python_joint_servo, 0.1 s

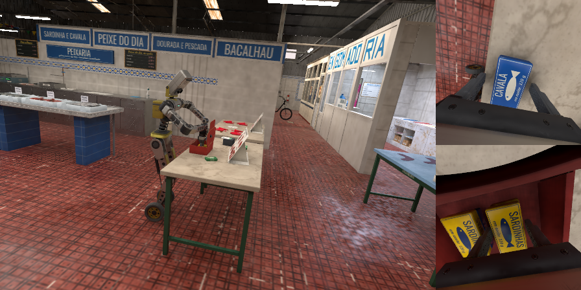R joints 56 28 -80 101 59 -89 76, 389 -76 46, 0 0 -100, -10 -100 0, 68. L joints 48 82 -82 101 76 -59 108, 332 435 19, 0 0 -100, 100 -8 0, 93. Torso joints 445. Base. Camera 711 -2341 711, -7 96 -26, 99 10 10
right.servo_j([0.977, 0.480, -1.397, 1.760, 1.036, -1.556, 1.334])
right.gripper.move(0.068)
left.servo_j([0.841, 1.424, -1.425, 1.771, 1.330, -1.029, 1.892])
left.gripper.move(0.093)
torso.move(0.445)
base.move(0.000, 0.000, 0.000)

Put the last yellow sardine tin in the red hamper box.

right.servo_j([0.978, 0.480, -1.398, 1.760, 1.037, -1.556, 1.330])
right.gripper.move(0.076)
left.gripper.move(0.053)
